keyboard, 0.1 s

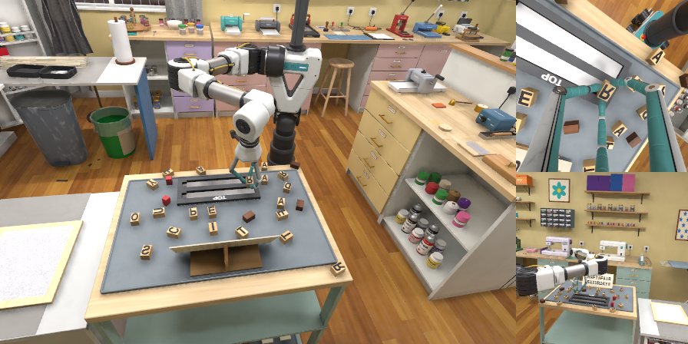R 1 661 759, 0 97 23, 98 -4 17, 26, tips 0 -7 199, 23 13 199, -22 13 200. Base. Camera 721, 4 63 78, 100 -6 0

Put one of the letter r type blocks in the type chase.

> x15
